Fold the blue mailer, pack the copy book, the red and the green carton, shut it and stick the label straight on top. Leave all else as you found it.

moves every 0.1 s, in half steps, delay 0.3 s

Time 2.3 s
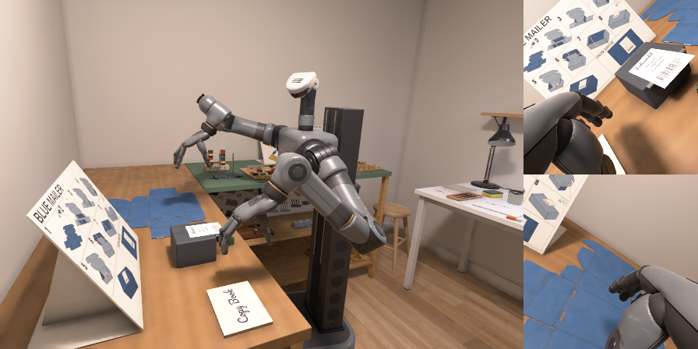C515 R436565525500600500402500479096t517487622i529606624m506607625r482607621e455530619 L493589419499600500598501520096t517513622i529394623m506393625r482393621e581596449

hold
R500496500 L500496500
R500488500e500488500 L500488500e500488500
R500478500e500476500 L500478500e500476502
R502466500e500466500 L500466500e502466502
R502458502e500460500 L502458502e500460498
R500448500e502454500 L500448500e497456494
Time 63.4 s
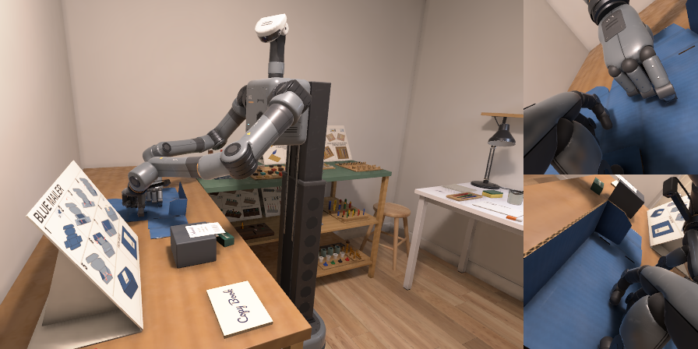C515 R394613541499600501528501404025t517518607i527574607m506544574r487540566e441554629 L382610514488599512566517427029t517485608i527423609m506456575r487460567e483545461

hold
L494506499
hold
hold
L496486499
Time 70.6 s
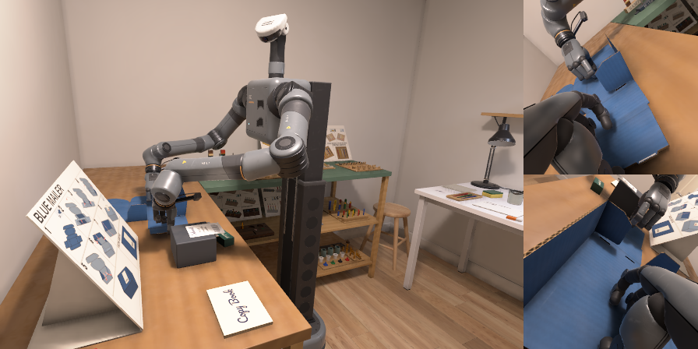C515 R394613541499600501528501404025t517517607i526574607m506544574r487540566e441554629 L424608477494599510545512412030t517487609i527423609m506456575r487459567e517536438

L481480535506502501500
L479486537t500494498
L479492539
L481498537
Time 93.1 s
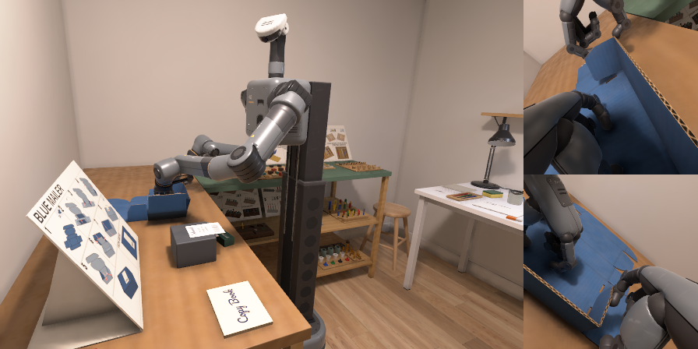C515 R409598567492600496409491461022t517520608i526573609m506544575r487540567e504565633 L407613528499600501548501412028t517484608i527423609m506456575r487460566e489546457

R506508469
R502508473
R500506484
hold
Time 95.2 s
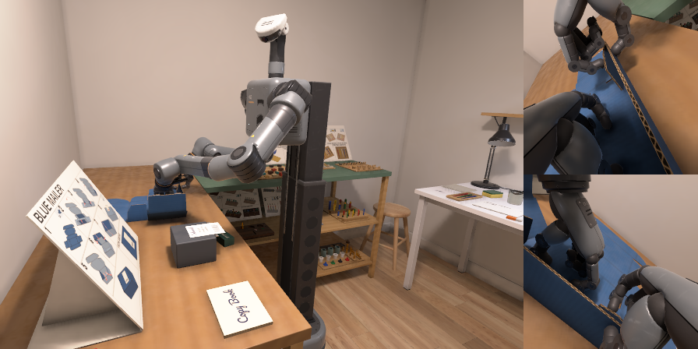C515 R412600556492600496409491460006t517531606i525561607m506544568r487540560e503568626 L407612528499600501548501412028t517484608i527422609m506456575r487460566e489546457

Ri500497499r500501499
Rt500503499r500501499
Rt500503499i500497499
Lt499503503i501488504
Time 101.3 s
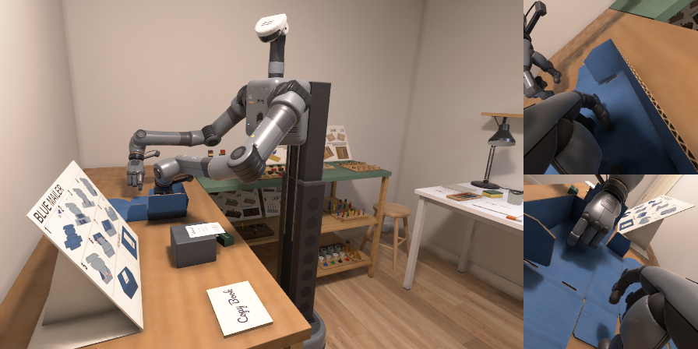C515 R367603560503599488522488403029t518515608i527577609m506544575r487540566e435549626 L407612528499600501548501412029t517485608i527423609m506456575r487460566e489546457

R494530501504500499500
R494530499
R494532499504500499500
R496530499 Lt499500503
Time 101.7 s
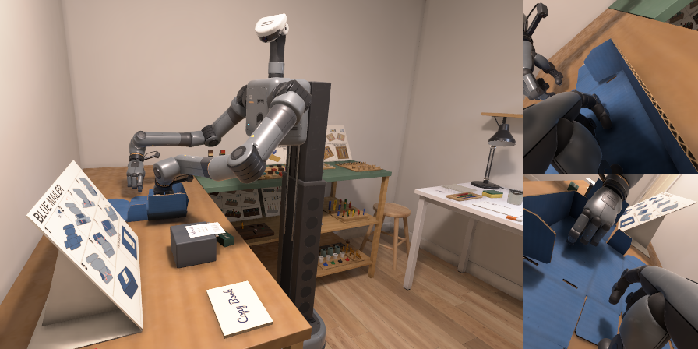C515 R367606560503599489521489403029t518515608i527577609m506544575r487540566e435549625 L407612528499600501548501412029t517485608i527423609m506456575r487460566e489546457

R496520499
hold
hold
R494504501
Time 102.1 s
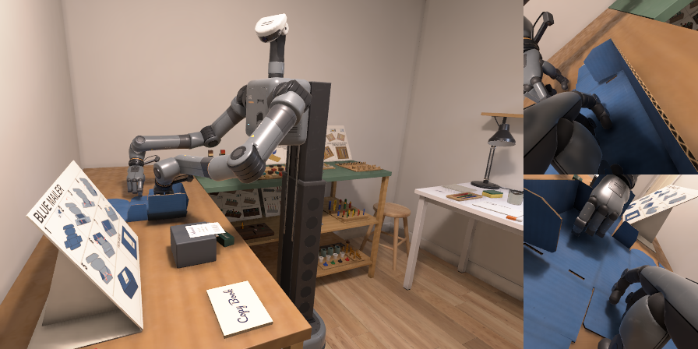C515 R367611560503600492521491403029t518515608i527577609m506544575r487540566e434550623 L407612528499600501548501412029t517485608i527423609m506456575r487460566e489546457

hold
R494506501500500500500
R494508501
hold
R496508499 Li501492504
hold
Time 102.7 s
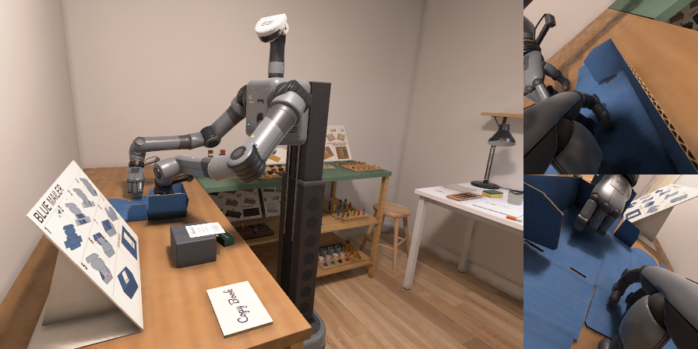C515 R367612560502600492521491403029t518515608i527577609m506544575r487540566e435550623 L407612528499600501548501412029t517485608i527423609m506456575r487460566e489546457

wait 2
R494506501
hold
R494508501
R494510501
hold
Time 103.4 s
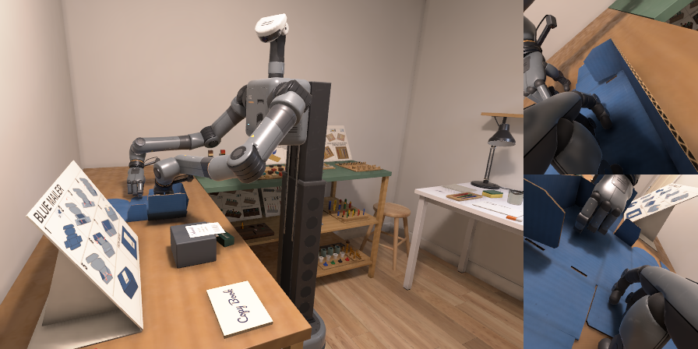C515 R367613560502600492521492403028t518516608i527577609m506544575r487540566e435550623 L407612528499600501548501412029t517485608i527423609m506456575r487460566e489546457

hold
R497508496
R499508490 Lt499499502
R500508486500500500500
R502508484t499500501
R500506488
R499506492
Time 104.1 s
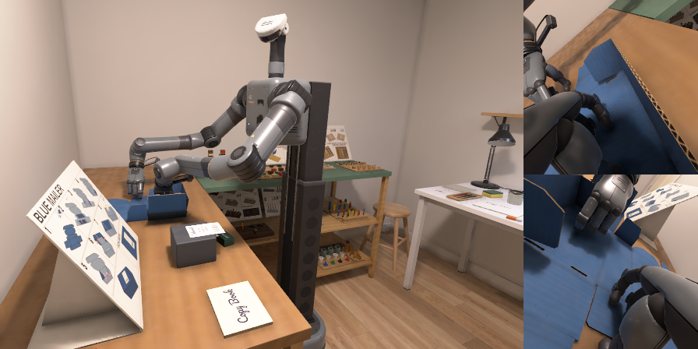C515 R367613560502600492521492403028t518516608i527577609m506544575r487540566e435550622 L407612528499600501548501412029t517485608i527423609m506456575r487460566e489546457

R499508492
hold
Rt500500499
Rt500501499
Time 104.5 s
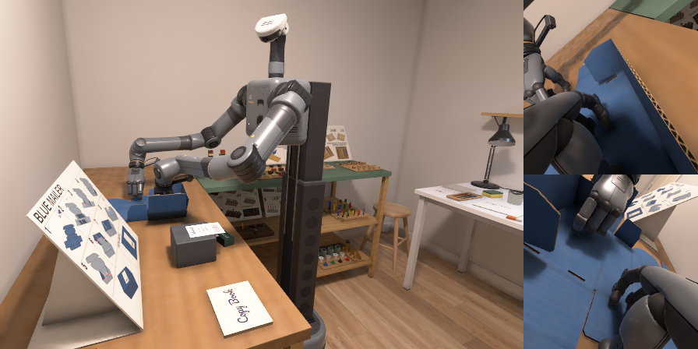C515 R368613558501600493521492403029t517515608i527577609m506544575r487540566e435551622 L407612528499600501548501412029t517485608i527423609m506456575r487460566e489546457

hold
R497508492t501501500
hold
Rt501502500 Li501493504
hold
R499504492498500498500
R499496492496500499500t501502499
R499488490492500497500
R500480488492500497500
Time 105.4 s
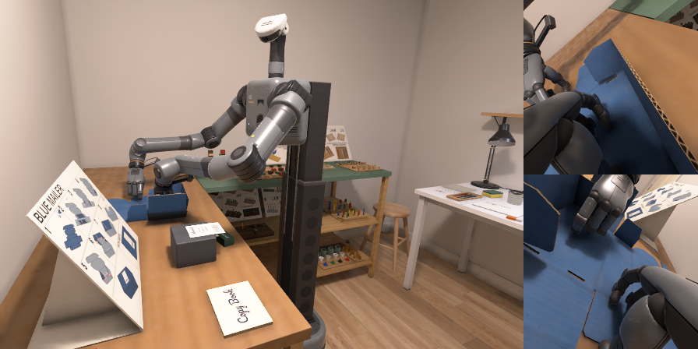C515 R368613557501600493521493403030t517515608i527577609m506544575r487540566e435551622 L407612528499600501548501412029t517485608i527423609m506456575r487460566e489546457

R502476484492500497500t501503498 Lt499498502
R503474479492500497500t501504498
R504476475492498497500
R506478471 Li501492504
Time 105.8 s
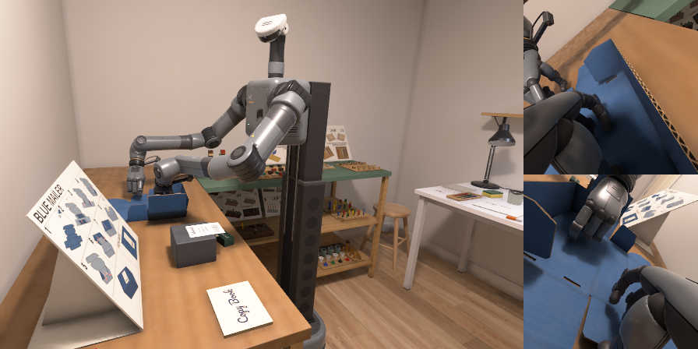C515 R368609557502599488521488403030t517514609i527577609m506544575r487540566e436551623 L407612528499600501548501412029t517485608i527423609m506456575r487460566e489546457

R507482465495502497500t502505498 Lt499497502
R510488456
R513500450497508496500
R514512441498514498500
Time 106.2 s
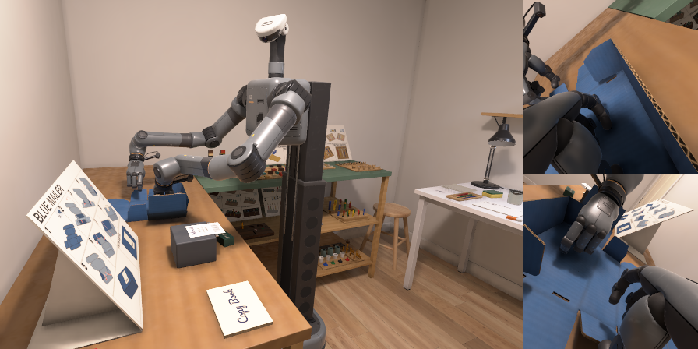C515 R369602554502599485521485404029t517515608i527577609m506544575r487540566e436551624 L407612528499600501548501412029t517485608i527423609m506456575r487460566e489546457

R514528441498518498500
R510538446497520496500t499497501 Lt499497502
R506544459498522498500t498493502
R504534461496520501500t499496502
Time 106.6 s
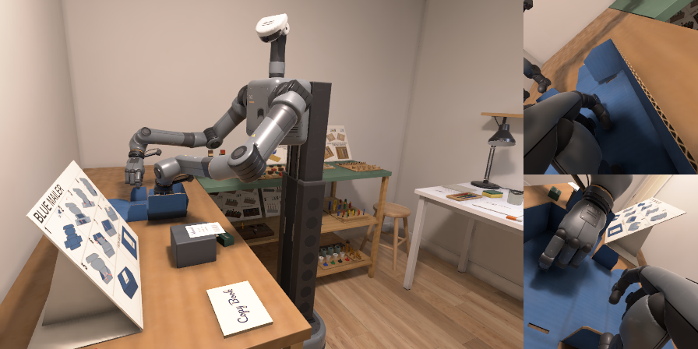C515 R372598544501599484514484402022t520522605i527577609m506544575r487540566e437552623 L407612528499600501548501412029t517484608i527422609m506456575r487460566e489546457

R504538471498516500500t499497501 L502536500
R501540478500510500500t499497501 Lt499498502
R496532488500506500500 Li500494504
R495520497 L502534500t499498502
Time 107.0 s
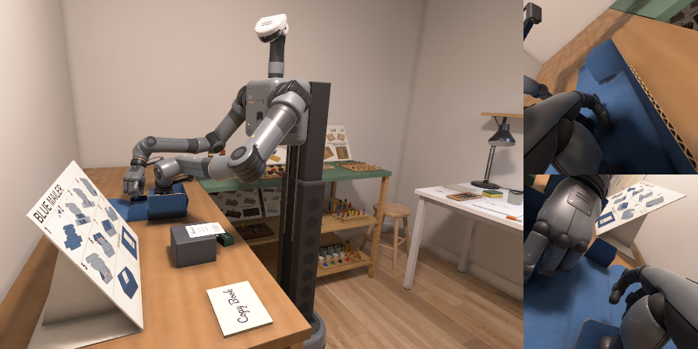C515 R374605535500599483500483401027t518517607i527577609m506544575r487540566e441557620 L407612528499600501548501412028t517484608i527422609m506456575r487460566e489546457

R494508501
hold
hold
R496504499 L502534498
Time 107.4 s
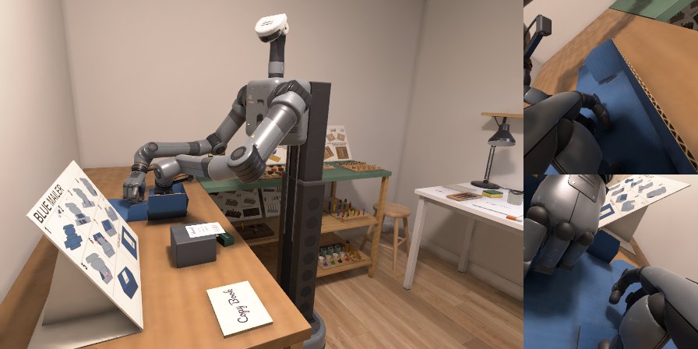C515 R375610533499599483496483402029t517515608i527577609m506544575r487540566e443558618 L407612528499600501548501412029t517485608i527423609m506456575r487460566e489546457

hold
R494506499t500501500
hold
R494506499
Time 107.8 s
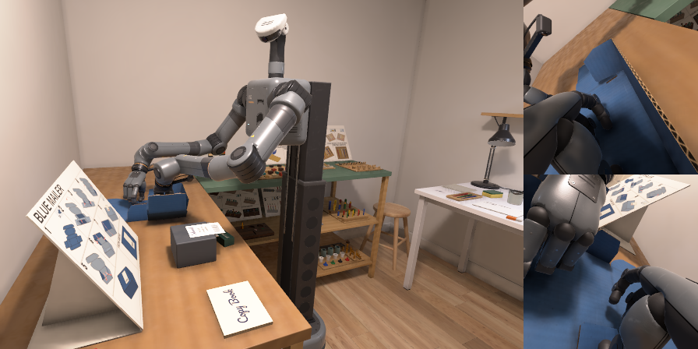C515 R375610533499599483496483402030t517514608i527577609m506544575r487540566e443558618 L407612528499600501548501412029t517485608i527423609m506456575r487460566e489546457

R496508501
hold
hold
hold
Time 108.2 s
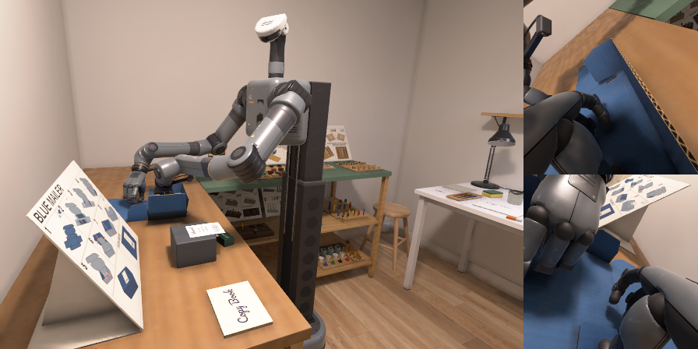C515 R375610533499599483496483402029t517515608i527577609m506544575r487540566e443558618 L407612528499600501548501412029t517485608i527423609m506456575r487460566e489546457

Rt501500500
Lt500497502
hold
Lt500496502
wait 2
R494490499
R494476499t501499501 Li501493503
R493468505498496498500
R490468518498492498500
R489462536500486500500
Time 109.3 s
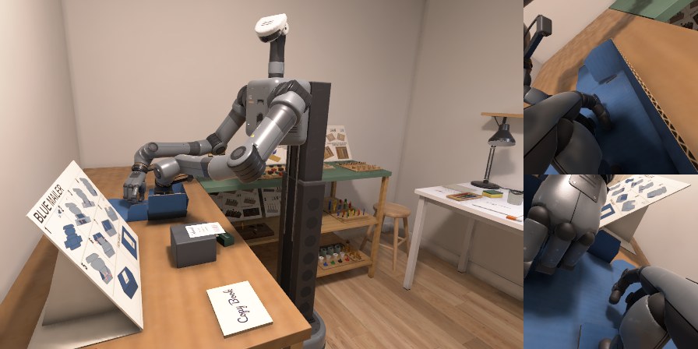C515 R375609533499599483496483401028t517516608i527577609m506544575r487540566e443558618 L407612528499600501548501412029t517485608i527423609m506456575r487460566e489546457

R492458554504482499500
R494454568504478499500
R496458567506480497500 Li500494504
R496476543504488497500
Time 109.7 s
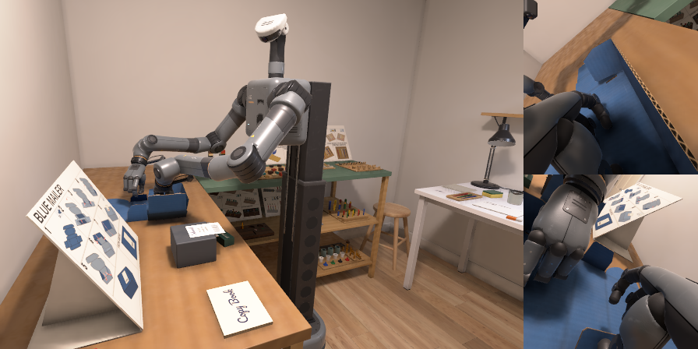C515 R374601537500598483502483402029t518515608i527577609m506544575r487540566e441556621 L407613528499600501548501412029t517484608i527422609m506456575r487460566e489546457

R494494515
Li500494504
hold
hold
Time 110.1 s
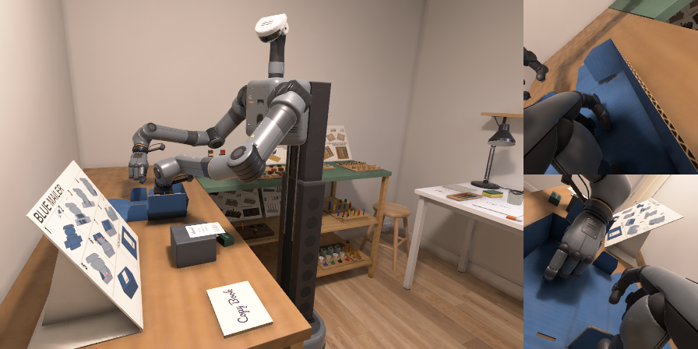C515 R375592549502599486514486402029t518515608i527577609m506544575r487540566e439552629 L407612528499600501548501412029t517485608i527422609m506456575r487460566e489546457

R501502550500494498500
R507502600500490498500 Lt499496501
R510518622498490498500
R513536619498490498500 Li500495503
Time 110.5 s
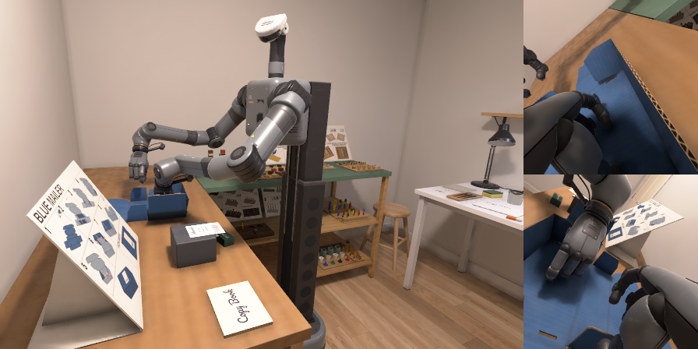C515 R375592549502599486515486402029t518515608i527577609m506544575r487540566e439552629 L407612528499600501548501412029t517485608i527422609m506456575r487460566e489546457

R511552616500492498500
R509558606500494498500 L504534497t500497502
R507548586500496498500
R503532564 Lt500498502
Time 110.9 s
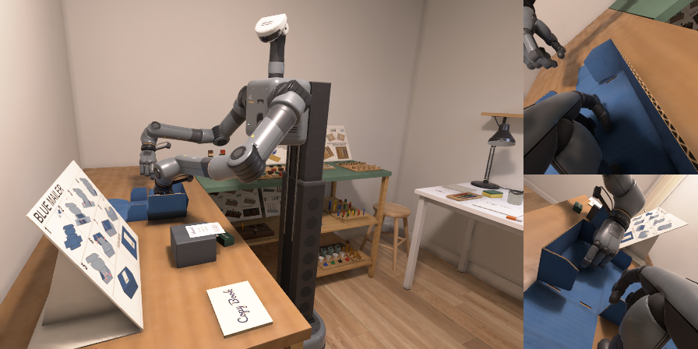C515 R378595572503599485522485404029t518515608i527577609m506544575r487540566e446550641 L407613528499600501548501412028t517484607i527423609m506456575r487460566e489546457

R499518535502498500500 Li500494504
hold
hold
Lt500499502
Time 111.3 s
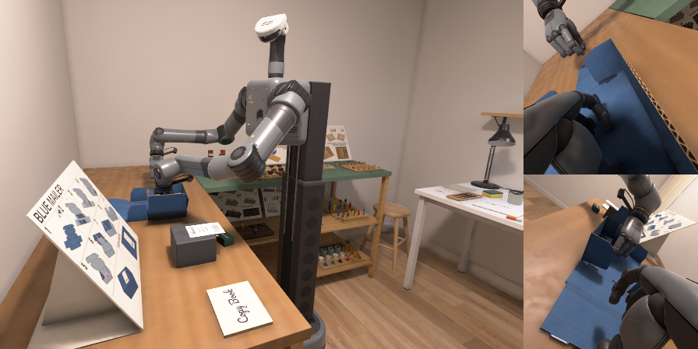C515 R380604591504599484524484404029t518515608i527577609m506544575r487540566e451549646 L407613528499600501548501412027t517483607i527423609m506456575r487460566e489546457

R496504499500500498500
hold
R496510499502500500500
R496518499 Lt501499502
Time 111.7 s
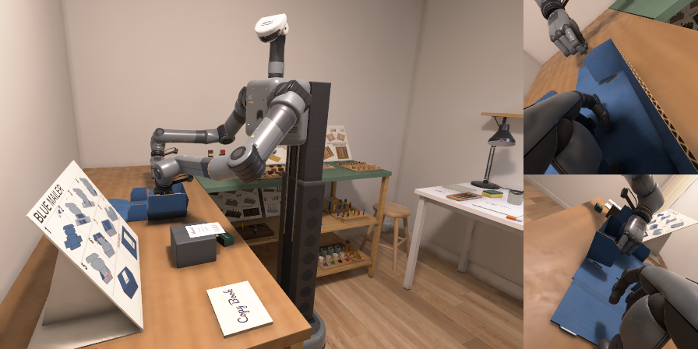C515 R381605592504599485525485404029t518515608i527577609m506544575r487540566e452549647 L407613528499600501548501412027t517483607i527423609m506456575r487460566e489546457

R495526497504500501500
R495530497506500501500 Lt501500503
R495530497506500501500
R495528497506500501500 Li501493505
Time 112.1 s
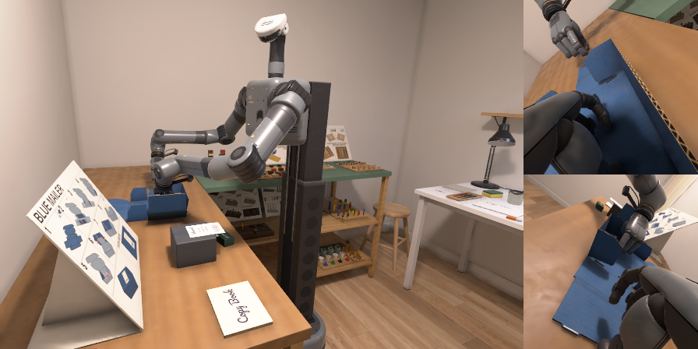C515 R381607592504599486525486404029t518515608i527577609m506544575r487540566e451549646 L407613528499600501548501412027t517484607i527423609m506456575r487460566e489546457

R496522499
R494512499502500500500
R494506499
Rt499501500 Lt501500502
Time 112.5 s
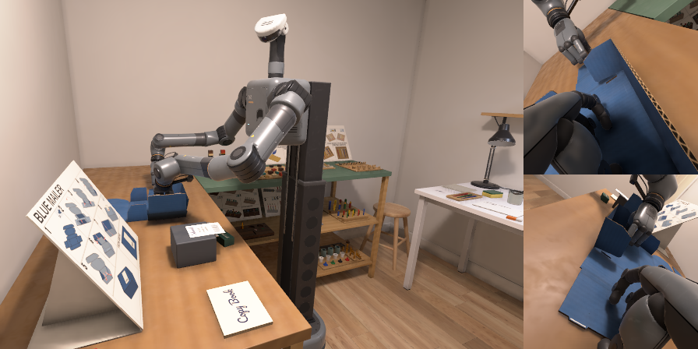C515 R381612592503600491525491404029t518515608i527577609m506544575r487540566e451550645 L407613528499600501548501412027t517484608i527423609m506456575r487460566e489546457

Rt499501499
Lt501501502i501492504
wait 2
R496506501 Li501491504
R496508501
R496508501
hold
Rt500499501
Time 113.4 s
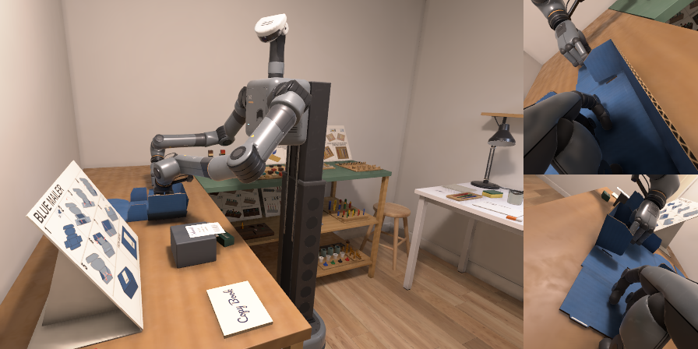C515 R381613592503600491525491404028t517516607i527577609m506544575r487540566e451551645 L407612528499600501548502412028t517484608i527424609m506456575r487460566e489546457

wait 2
R495508497t501499501 Lt502502503i501490504
R499508490
R502508486 Li501490503
R504508483
R502508486
hold
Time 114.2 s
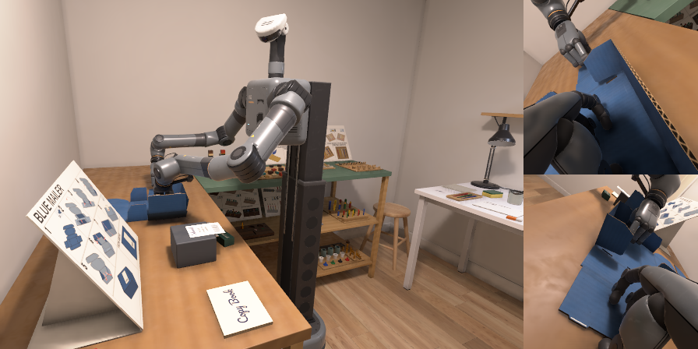C515 R381613591502600492525491404029t518515608i527577609m506544575r487540566e451551644 L407612528499600501548502412028t517484608i527423609m506456575r487460566e489546457

hold
R499508494t500501500 Lt502503503
R501508492
Rt499501500
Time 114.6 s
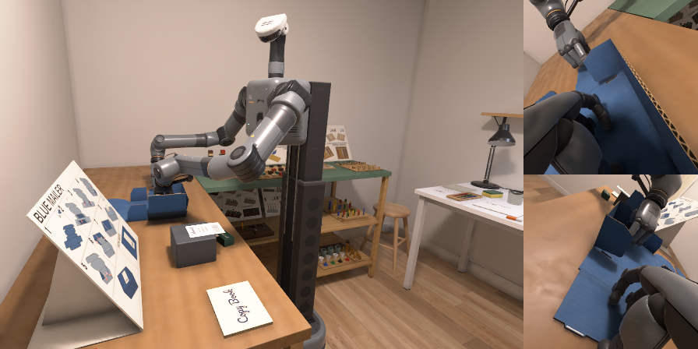C515 R382613589502600492525492404030t518515608i527577609m506544575r487540566e451551644 L407613528499600501547501412027t517484608i527423609m506456575r487460566e489546457

hold
Lt501504503i501490504
Rt500502500
Rt500502499
Rt500503499
R499506492
R501498490498500498500 Li501489504
R500490488496500499500t500503499
R500482488496500499500
R502480486493500497500t501504498
R502478484492500497500
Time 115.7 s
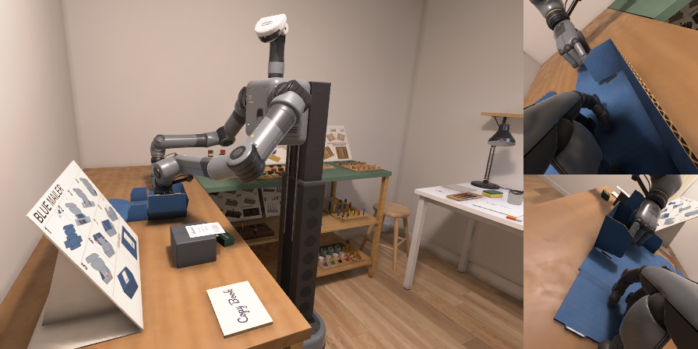C515 R382612589502600492525492404030t517514608i527577609m506544575r487540566e452551644 L407613529499600500547501412028t517484608i527423609m506456575r487460566e489546457

R503478479492500497500t501505498
R505478477493500497500
R506480475493498497500
R508482471493498497500t501506497
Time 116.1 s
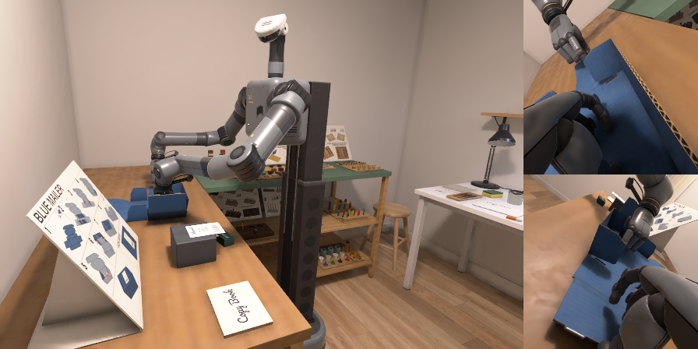C515 R382608588503599488524488404030t517514609i527577609m506544575r487540566e452551646 L407613529499600500548501412028t517485608i527423609m506456575r487460566e489546457

R508484469
R509486464495500497500
R511492462
R511498462 L505534495i501488504
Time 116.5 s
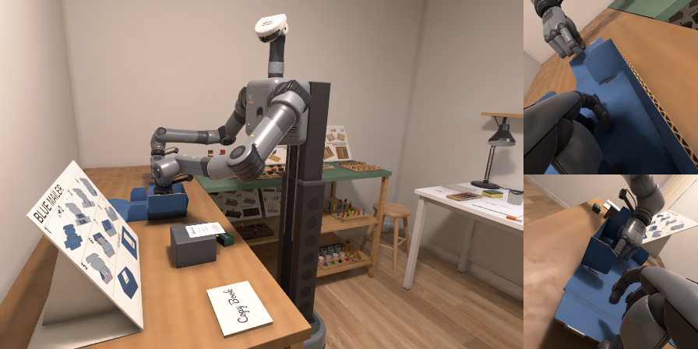C515 R383602586503599485525485404030t517514608i527577609m506544575r487540566e453550646 L407613529499600500548501412029t517485608i527423609m506456575r487460566e489546457

R509502466
R510504468t499499501 L504536497i501489504
R506506475t499497501
Rt499496502
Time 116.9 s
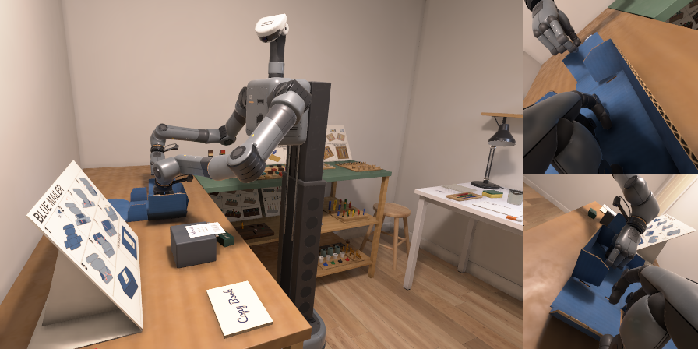C515 R385597581503599484525484404024t518520606i527577609m506544575r487540566e453550646 L407612528499600501548501412028t517484608i527423609m506456575r487460566e489546457

Rt499496502 Li501490504
Rt499496502
Rt499496502
Rt499496502
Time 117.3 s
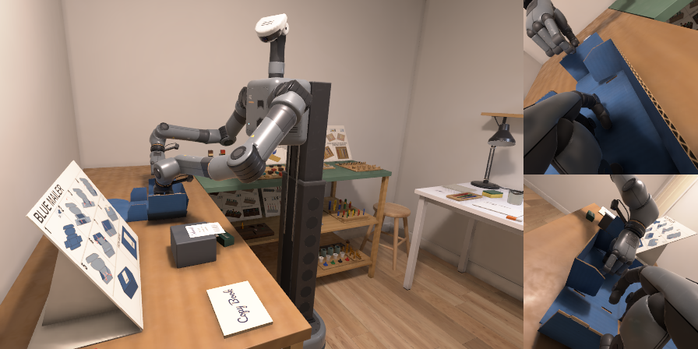C515 R387595576504599484525483405025t518519606i527577609m506544575r487540566e453551646 L407612528499600501548501412028t517484608i527422609m506456575r487460566e489546457

Rt499496502 Lt501505502
Lt501505503
Li501491505
R493508505
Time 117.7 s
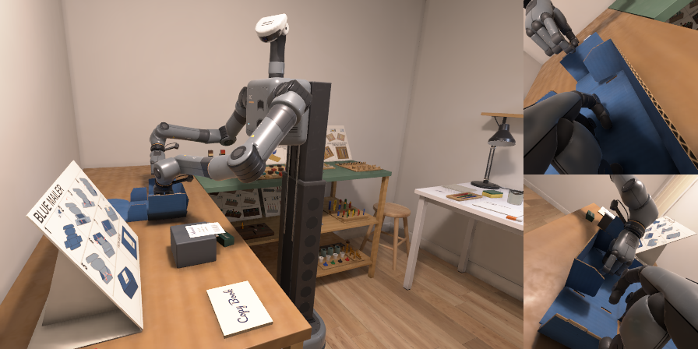C515 R387595576504599484525483405028t517517607i527577609m506544575r487540566e453551646 L407612528499600501548501412028t517484608i527422609m506456575r487460566e489546457

R488494518
R481494535 Li501490504
R477508550t500501500 L505536495
R477528550t501502499
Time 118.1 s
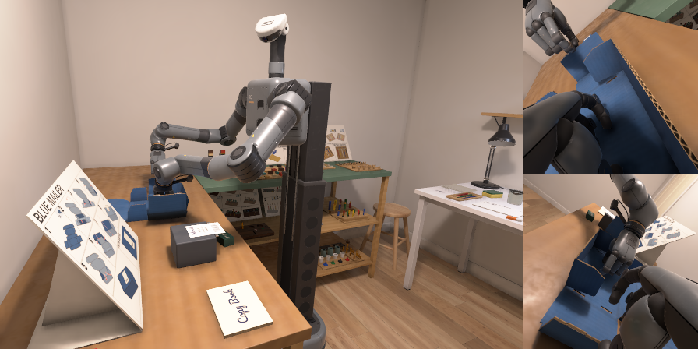C515 R386595577504599484525484404030t517514608i527577609m506544575r487540566e453551646 L407612529499600501548501412029t517485608i527423609m506456575r487460566e488546457

R478538544502500500500
R484540527504500499500
R491540507506500501500
R495540497506500501500
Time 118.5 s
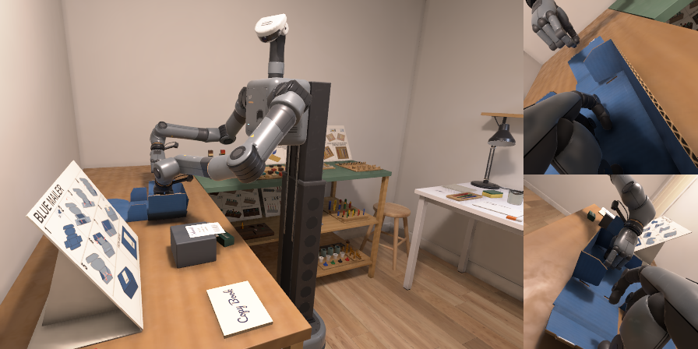C515 R383596586504598483525482405030t517514609i527577609m506544575r487540566e453549648 L407612529499600501548501412029t517485608i527423609m506456575r487460566e489546457

R497540494506500501500 Lt500504502
R499534492
R502524486
R503514481502500500500
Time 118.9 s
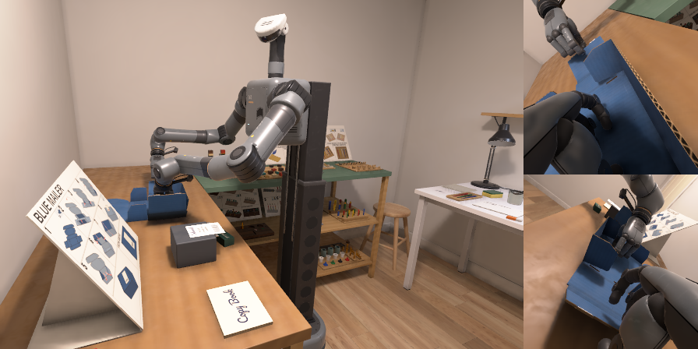C515 R382604589504599486525486404029t517515608i527577609m506544575r487540566e452550646 L407612529499600501548501412029t517485608i527423609m506456575r487460566e489546457

R503506477
R503494477498500500500
R503480481494500499500
R504472483493500497500 Li501489503
